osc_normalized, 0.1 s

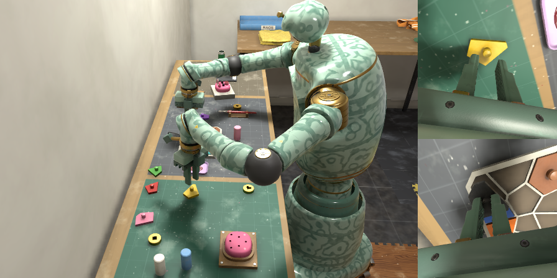R 575 -98 63, 1 -1 -100, -100 7 -1, 13. L 529 273 61, 1 0 -100, -61 -79 -1, 25. Camera 401 1235 847, 6 -84 -55, -100 -7 -1

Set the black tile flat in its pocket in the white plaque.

[0.001, 0.000, -0.003, 0.000, 0.000, 0.000, 1.00, 0.001, 0.000, -0.003, 0.000, 0.000, 0.000, 0.55]
